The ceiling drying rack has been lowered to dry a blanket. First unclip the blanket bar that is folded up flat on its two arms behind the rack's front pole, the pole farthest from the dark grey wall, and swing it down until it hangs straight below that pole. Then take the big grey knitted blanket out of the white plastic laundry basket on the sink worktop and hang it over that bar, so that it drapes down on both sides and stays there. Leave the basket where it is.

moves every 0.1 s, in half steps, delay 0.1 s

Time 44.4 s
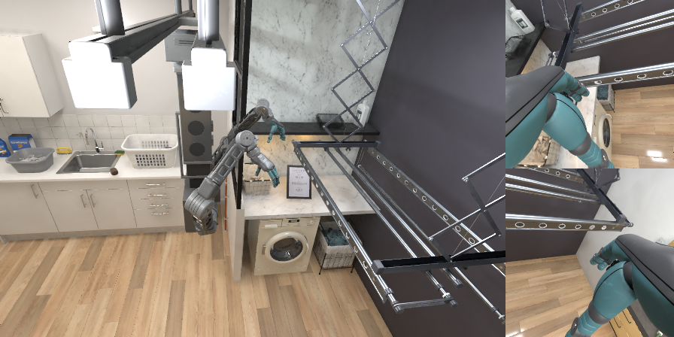C532 R532674513512599510582496442096t515488623i521606624m504606625r487607622e458689476 L550666607503599484417494444096t515512623i521394624m504394625r487393622e480689627

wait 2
L503502497498502501500
L510506493496504499500
L519512486494506500500
L526516482490506501500
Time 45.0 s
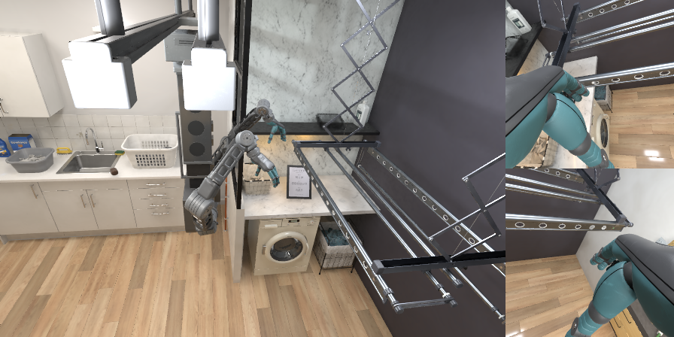C532 R532674513512599510582496442096t515488623i521606624m504606625r487607622e458689476 L551667605503598482416493446096t515512623i521394624m504394625r487393622e480689627

L532520474485510500500
L535522469483512499500
L537524462479514500500
L542528452473514502500
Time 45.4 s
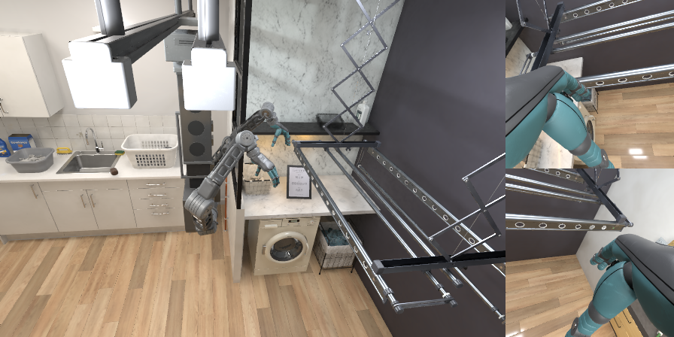C532 R532674513512599510582496442096t515488623i521606624m504606625r487607622e458689476 L558671600501596472413488453096t515512623i521394624m504394625r487393622e483690629

L542528446469516501500
L541528442465516500500
L536524437459516502500
L532518430454516505500
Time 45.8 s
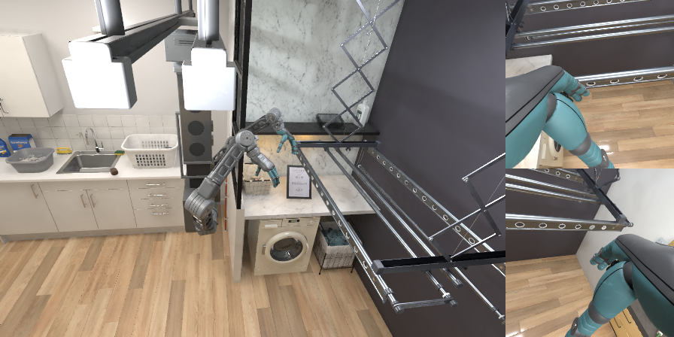C532 R532674513512599510582496442096t515488623i521606624m504606625r487607622e458689476 L566676588496587451408478467096t515512623i521394624m504394625r487393622e488693633

L527510428448516507500e538530530
L520500427440516509500
L512484434435514513500
L503470441432514516500
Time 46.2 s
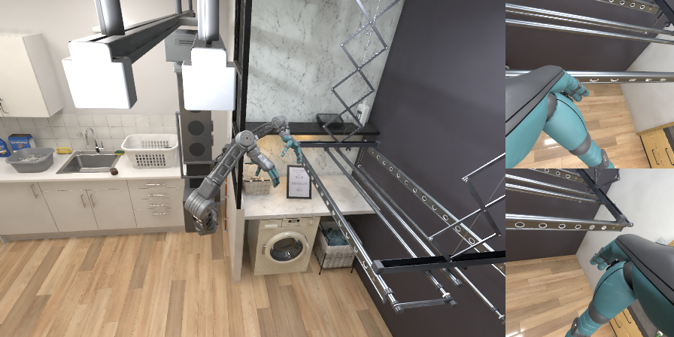C532 R532674513512599510582496442096t515488623i521606624m504606625r487607622e458689476 L570677572484562423407464490096t515512623i521394624m504394625r487393622e495698640

L498456451427514521500
L495440468422512525500e541548548
L494426487419510530500e542556550
L497420509416510535500e540562551
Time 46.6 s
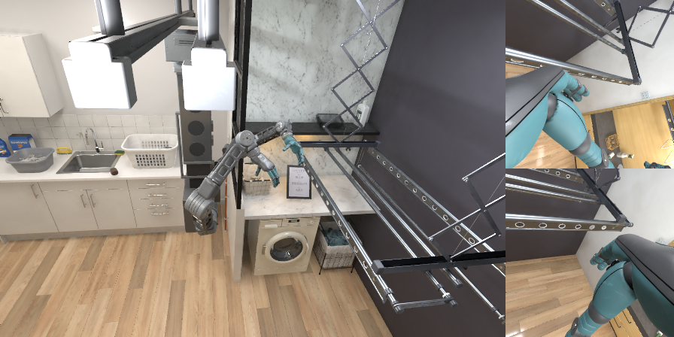C532 R532674513512599510582496442096t515488623i521606624m504606625r487607622e458689476 L569665562470513405414453520096t515512623i521394624m504394625r487393622e502706648

L502428529420510538500e539570547
L509448539425510537500e540580543
L515476537437510533500e537586535
L520508525450508529500e536590525
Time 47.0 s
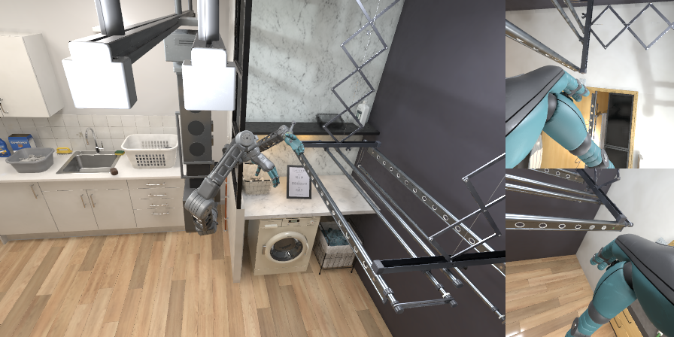C532 R532674513512599510582496442096t515488623i521606624m504606625r487607622e458689476 L570649568468455417429453552096t515512623i521394624m504394625r487393622e510720657

L520536513461506524500e536598515
L516558497472504517500e533598505
L511572488477502513500e525604501
L504574484479500508500e518606497
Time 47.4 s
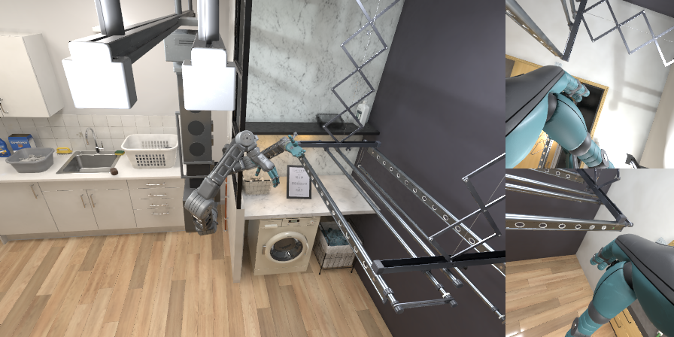C532 R532674513512599510582496442096t515488623i521606624m504606625r487607622e458689476 L574656571474431432438458567096t515512623i521394624m504394625r487393622e517739661

L497574490479498506500e514610492
L489570499478498504500e505614490
L484564511476496503500e498618486
L481556522471494502500e491614484
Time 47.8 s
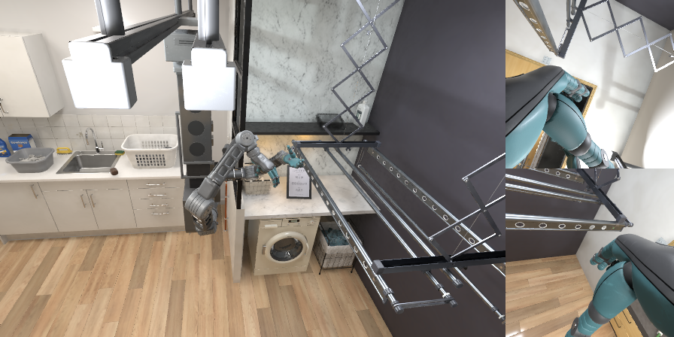C532 R532674513512599510582496442096t515488623i521606624m504606625r487607622e458689476 L573671570478420444439466572096t515512623i521394624m504394625r487393622e519761660

L480552537470494505500e482614482
L479552550469494507500e473612485
L481554558466496512500e464610485
L488562560466500518500e456610484
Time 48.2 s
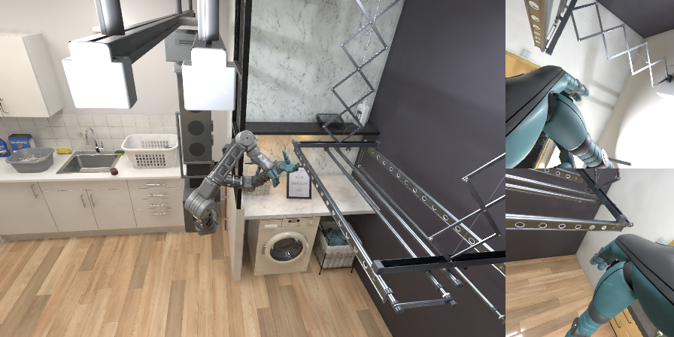C532 R532674513512599510582496442096t515488623i521606624m504606625r487607622e458689476 L569681579484409461437479575096t515512623i521394624m504394625r487393622e516784657

L497576559464508527500
L506592555465516535500
L514608546463526544500
L519622536463536552500e426592482
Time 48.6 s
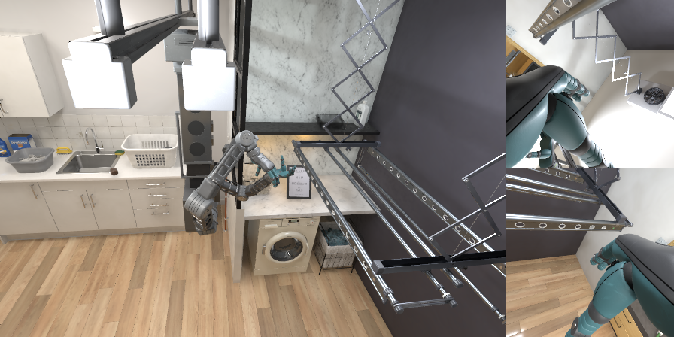C532 R532674513512599510582496442096t515488623i521606624m504606625r487607622e458689476 L570697592503401485446486583096t515512623i521394624m504394625r487393622e506805656

L520632525461544557500e419588480
L518638520457546561500e416578485
L515642514455546561500e412568491
L508644512454546562500e410560491
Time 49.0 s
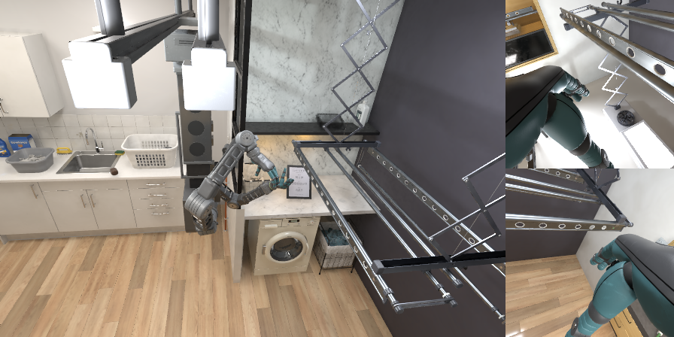C532 R532674513512599510582496442096t515488623i521606624m504606625r487607622e458689476 L575725598542410507478497597096t515512623i521394624m504394625r487393622e490822653

L503644512454544562500e407554490
L500644513452538562500e407546490
L499640517447532561500e408538492
L497640524445526560500
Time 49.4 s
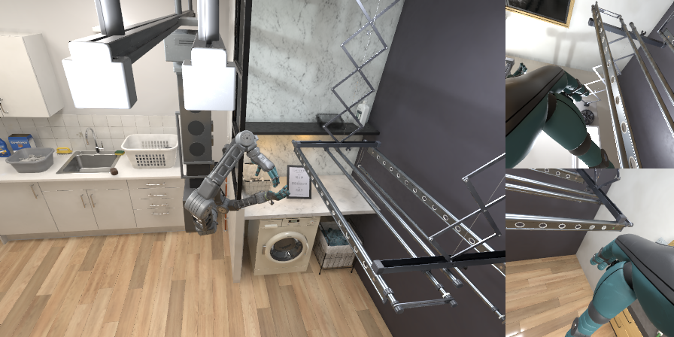C532 R532674513512599510582496442096t515488623i521606624m504606625r487607622e458689476 L577756601579441515502527596096t515512623i521394624m504394625r487393622e471834652

L495638533445520560500
L493634540444514558500
L489626549445506556500
L483618555447500553500
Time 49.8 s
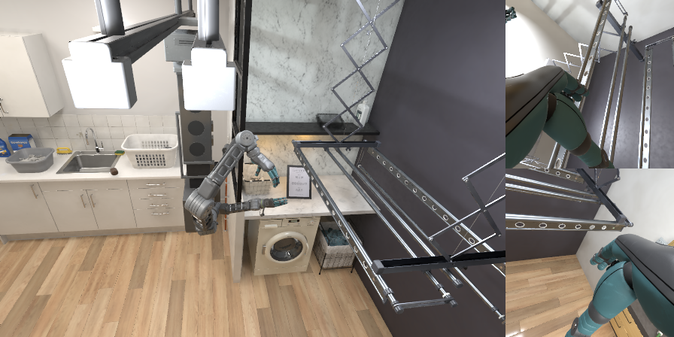C532 R532674513512599510582496442096t515488623i521606624m504606625r487607622e458689476 L577785608597485518495563578096t515512623i521394624m504394625r487393622e452839649

L478608561448496551500
L474600566451492546500
L468590568454488541500
L463582567457486538500e433494470
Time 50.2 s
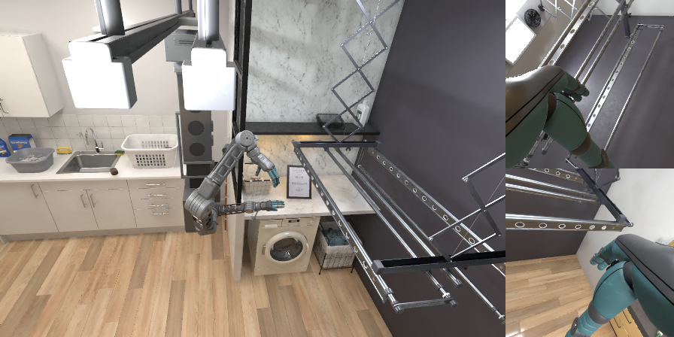C532 R532674513512599510582496442096t515488623i521606624m504606625r487607622e458689476 L572809621595526519469580550096t515512623i521394624m504394625r487393622e436840646

L461574566460486535500e439492470
L458566562463484532500e442490473
L456560557467484529500e447488476
L456552550470484526500e453486476
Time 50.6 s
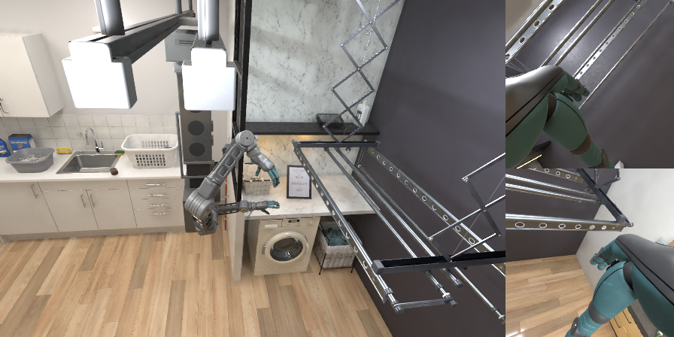C532 R532674513512599510582496442096t515488623i521606624m504606625r487607622e458689476 L565823633585550517448581526096t515512623i521394624m504394625r487393622e423839641

L457548546473486522500e458488479
L460542541477488519500e463488480
L463536536480488516500e468488482
L467530529483490513500e473488485
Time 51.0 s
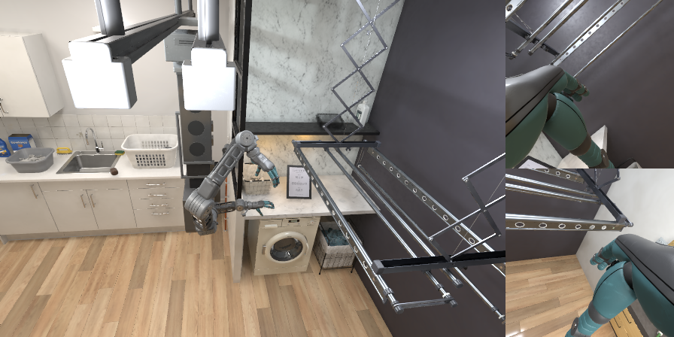C532 R532674513512599510582496442096t515488623i521606624m504606625r487607622e458689476 L555834642574566513434575504096t515512623i521394624m504394625r487393622e414836637

L471526523487492512500e478492488
L478520517490494509500e483492491
L483512513493494506500e488494493
L488510510495496504500e492496494
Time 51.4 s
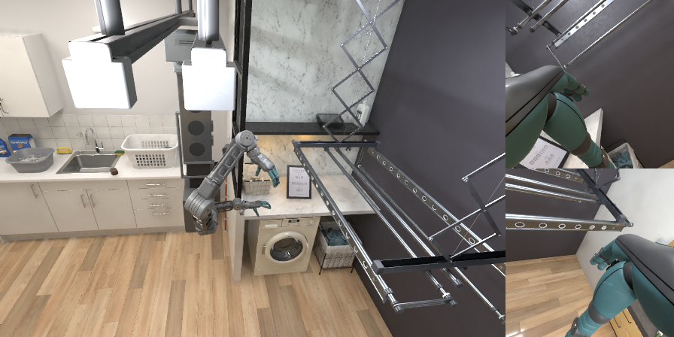C532 R532674513512599510582496442096t515488623i521606624m504606625r487607622e458689476 L549840647568573510427568492096t515512623i521394624m504394625r487393622e409834635

L493506506497498503500e497498497
Le499500498
hold
hold
hold
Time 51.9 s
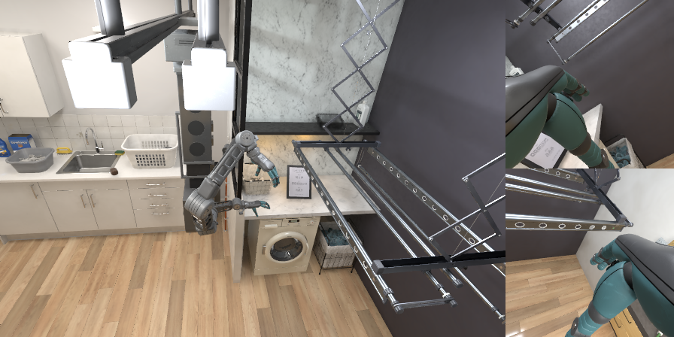C532 R532674513512599510582496442096t515488623i521606624m504606625r487607622e458689476 L547841648566575509426567490096t515512623i521394624m504394625r487393622e408834634

hold
R502502499502500499500
R508508498504500501500
R513514494509500502500
R519520492513500502500
R522526491518500503500
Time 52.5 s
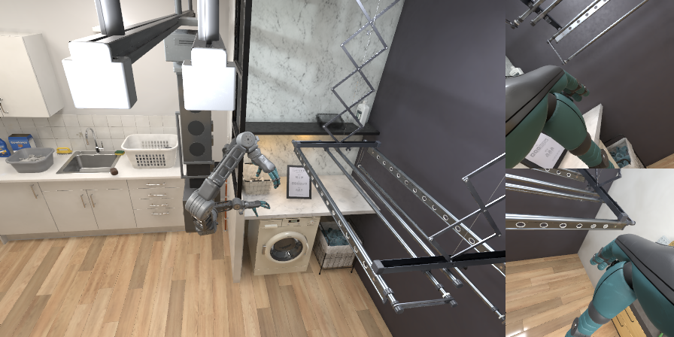C532 R533676513511599513582498442096t515488623i521606624m504606625r487607622e458690474 L547841648566574509426567490096t515512623i521394624m504394625r487393622e408834634

R526532490520500505500
R530538489524502505500
R535546490529502506500
R537554491534502509500
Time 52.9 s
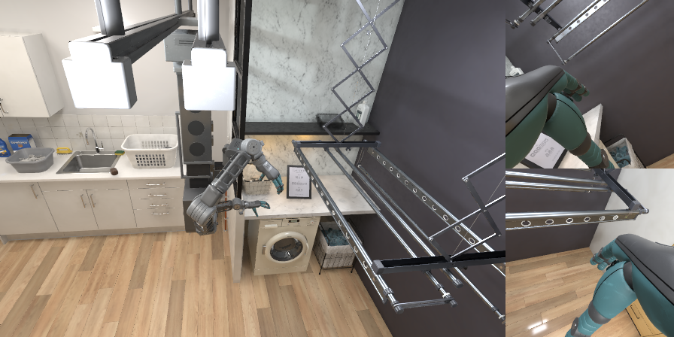C532 R538682512509596527581509442096t515488623i521606624m504606625r487607622e461694469 L547841648566574509426567490096t515512623i521394624m504394625r487393622e408834634

R538558493538504510500e517536458
R540564494541504513500e517542458
R539568499546506516500
R538574501551508518500
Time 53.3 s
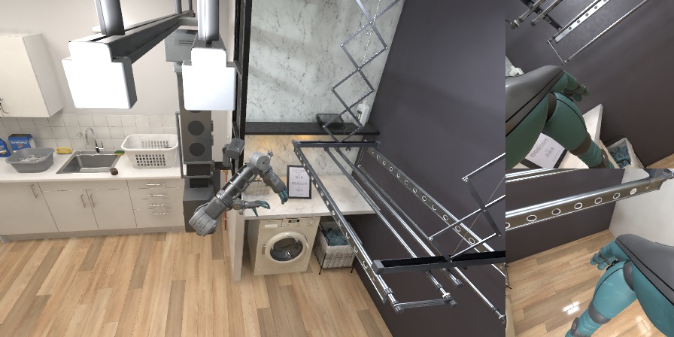C532 R545691511504588547579526445096t515488623i521606624m504606625r487607622e465701460 L547841648566574509426567490096t515512623i521394624m504394625r487393622e408833634

R535576506554510520500
R532580509557510525500
R529582514558510529500
R527582519562512534500
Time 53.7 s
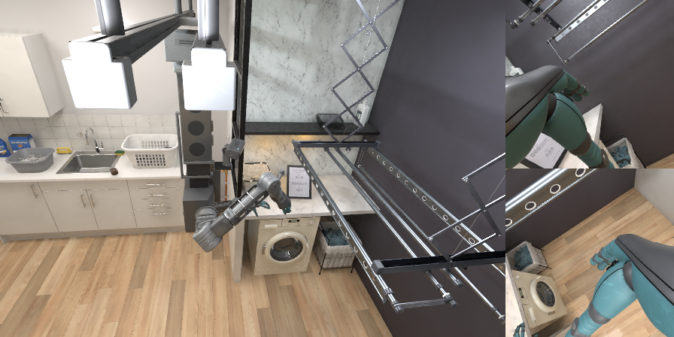C532 R552706513497566575571555455096t515488623i521606624m504606625r487607622e470715450 L547841648566574509426567490096t515512623i521394624m504394625r487393622e408834634

R522578525566514539500
R518576526567516545500
R513574530569516549500
R511568530569516551500
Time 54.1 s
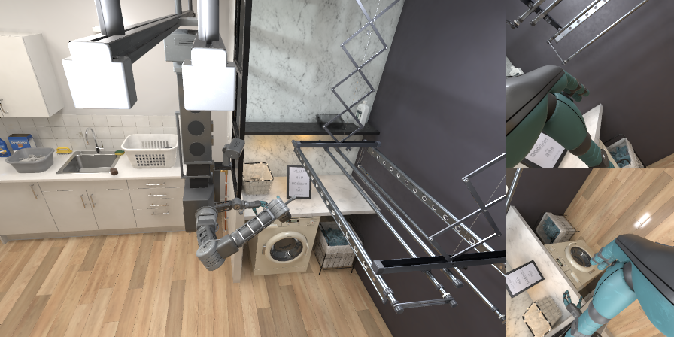C532 R557722519494518598545588487096t515488623i521606624m504606625r487607622e474733442 L547841648566574509426567490096t515512623i521394624m504394625r487393622e408834634

R513562530570514554500
R514556525569514557500
R518552518569516559500
R524548510569516559500
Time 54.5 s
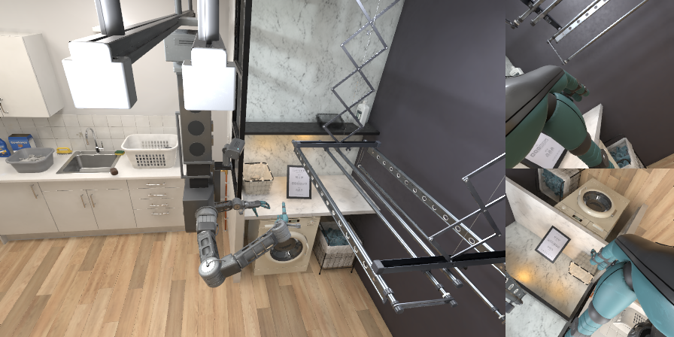C532 R560733525507469595510595530096t515488623i521606624m504606625r487607622e476756438 L547841648566574509426567490096t515512623i521394624m504394625r487393622e408834634

R531546499569516557500e489620514
R537548491567518557500e486620523
R540552486567520557500e480620531
R542558481564520556500e474614539
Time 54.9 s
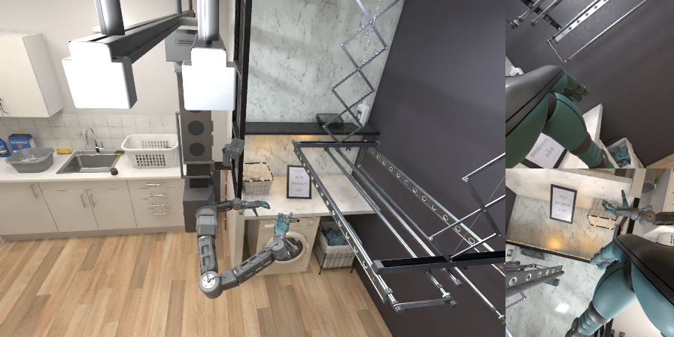C532 R568741524537437568481567572096t515488623i521606624m504606625r487607622e474780441 L547841648566574509426567490096t515512623i521394624m504394625r487393622e408834634

R541566477564518556500e472608546
R537570479564516556500e468602553
R534576482564514556500e463596559
R528580483564512556500e463590565
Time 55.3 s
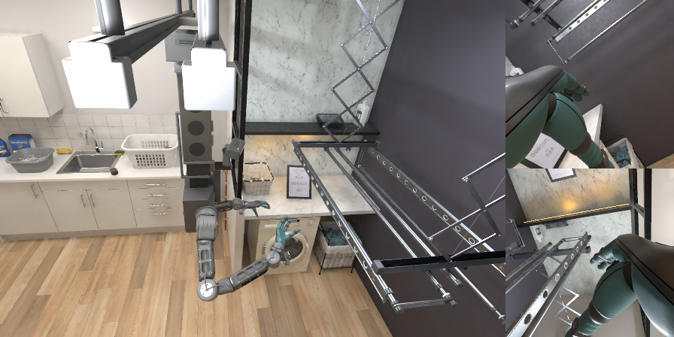C532 R576752519567435536474524593096t515488623i521606624m504606625r487607622e468803450 L547841648566574509426567490096t515512623i521394624m504394625r487393622e408834634

R524584489564510556500e460584570
R517588493564508554500e459576574
R512588499563508552500e458566577
R507588504560506549500e459558579
